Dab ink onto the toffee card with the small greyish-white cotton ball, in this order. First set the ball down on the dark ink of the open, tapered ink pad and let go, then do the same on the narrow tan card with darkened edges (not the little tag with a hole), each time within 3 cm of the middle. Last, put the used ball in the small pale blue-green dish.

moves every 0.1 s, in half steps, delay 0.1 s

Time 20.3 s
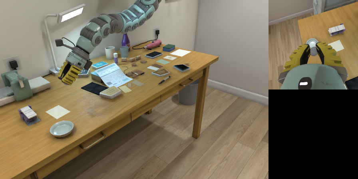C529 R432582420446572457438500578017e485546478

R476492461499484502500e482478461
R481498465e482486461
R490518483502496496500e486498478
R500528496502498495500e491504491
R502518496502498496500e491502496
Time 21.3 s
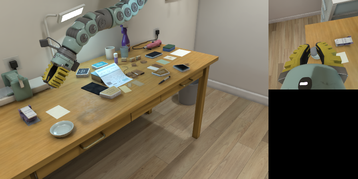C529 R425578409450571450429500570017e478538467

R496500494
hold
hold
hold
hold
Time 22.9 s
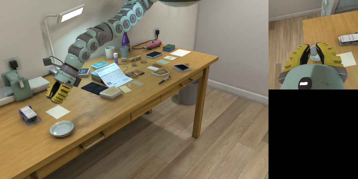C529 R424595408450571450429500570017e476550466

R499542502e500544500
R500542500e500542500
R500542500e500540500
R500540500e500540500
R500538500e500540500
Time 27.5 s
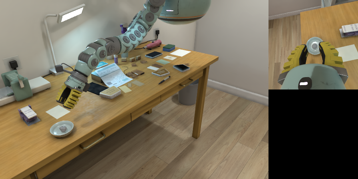C529 R430604415450571450429500570033e483568473

R503500499
hold
hold
hold
hold
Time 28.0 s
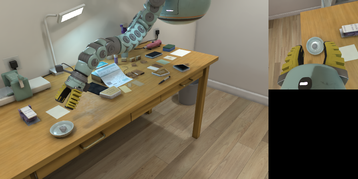C529 R430603415450571450429500570057e483568473

hold
hold
hold
hold
hold
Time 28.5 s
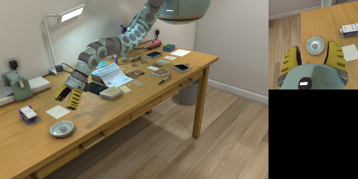C529 R430604415450571450429500570067e483568473

hold
hold
hold
hold
hold
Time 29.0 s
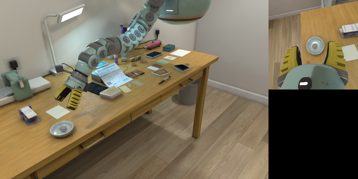C529 R430604415450571450429500570067e483568473

done
